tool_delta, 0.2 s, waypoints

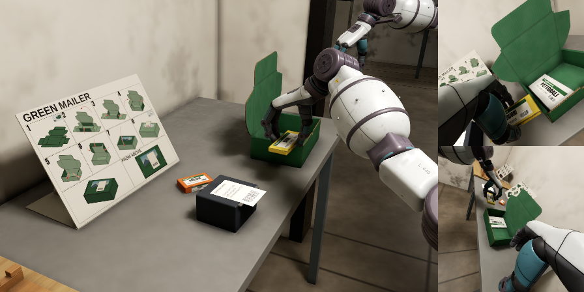R 458 372 1460, -1 100 2, -92 0 -39, 80, tips 21 8 153, 29 109 155, 6 108 154. L 195 467 1080, -2 100 1, 85 2 -52, 50, tips 22 -21 153, 30 -91 155, 6 -92 155. Base. Camera 596, 0 42 91, 100 0 0

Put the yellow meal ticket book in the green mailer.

R499500500500500500501t500501500i500501500m500500500 L563481505500500495486t501486498i500509499m500505499 B500500500
